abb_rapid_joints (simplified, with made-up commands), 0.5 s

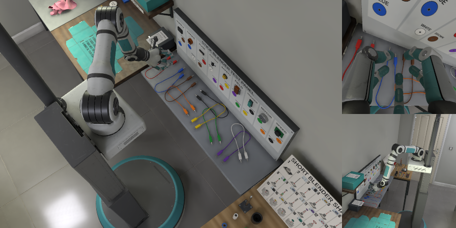R joints -45 73 93 79 -45 90, 578 276 157, 70 -28 -66, -54 -81 -23, 43, tips 0 -30 147, 28 -10 146, 18 24 146, -17 24 146, -28 -10 146. Torso joints 956. Base. Camera -69 -649 1692, 25 38 -89, 75 -66 -7
MoveAbsJ [-45.1,73.3,93.0,78.8,-44.7,90.0], v10, fine, tool0;
g_MoveTo 43.4;
Set_thumb [0.0,-29.8,146.6];
Set_index [28.2,-9.5,146.3];
Set_middle [17.7,24.4,146.3];
Set_ring [-17.1,23.7,146.3];
Set_little [-28.2,-9.5,146.3];
Set_torso [956.2];
Set_base [0.0,0.0,0.0];

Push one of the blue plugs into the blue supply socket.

MoveAbsJ [-43.7,75.4,89.9,78.2,-44.2,89.0], v30, fine, tool0;
g_MoveTo 43.3;
Set_thumb [0.0,-30.0,146.4];
Set_index [28.5,-9.7,146.4];
Set_middle [18.1,23.9,146.4];
Set_ring [-17.2,24.0,146.4];
Set_little [-28.5,-9.7,146.4];
Set_base [0.1,0.2,0.0];
